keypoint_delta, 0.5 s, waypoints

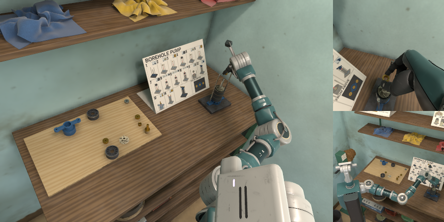R 392 655 932, -28 87 42, 83 0 56, 5, tips 16 32 125, 15 61 125, 7 44 66, -10 42 59, -21 40 53. Base. Camera 886, 8 72 69, 99 -12 0

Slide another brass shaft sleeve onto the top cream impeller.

R500533500504500502496500496t501506499i501495499m500500500r500500500l500500500 B500500500
